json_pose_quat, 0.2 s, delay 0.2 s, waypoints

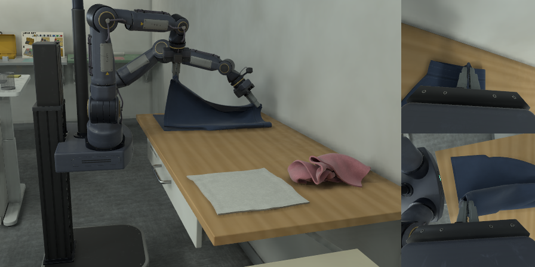R 361 -68 1092, 0 26 -97, 100 0 0, 3. L 745 -39 953, 60 -30 -74, 7 -90 42, 5. Base. Camera 75 -1799 1354, 22 93 -28, 98 -22 3
{"right": {"position": [0.361, -0.068, 1.092], "rotation": [0.091, -0.702, -0.700, -0.094], "gripper": 0.003}, "left": {"position": [0.745, -0.039, 0.953], "rotation": [0.195, 0.928, 0.101, 0.302], "gripper": 0.005}, "base": [0.000, 0.000, 0.000]}

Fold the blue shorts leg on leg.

{"right": {"rotation": [0.097, -0.702, -0.699, -0.098], "gripper": 0.004}, "left": {"position": [0.746, -0.040, 0.953], "rotation": [0.192, 0.929, 0.099, 0.302], "gripper": 0.004}, "base": [-0.003, 0.034, -0.001]}
